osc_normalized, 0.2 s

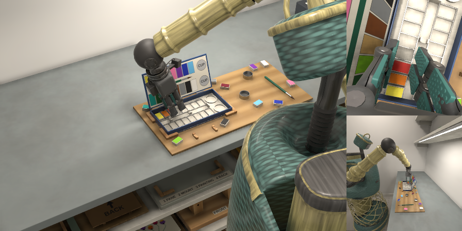R 598 171 809, 10 -33 -94, -96 -27 -1, 29. Camera -638 466 1827, 75 -18 -64, -23 -97 -1

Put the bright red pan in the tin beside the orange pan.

[0.000, -0.001, -0.010, 0.000, 0.000, 0.000, 0.64]
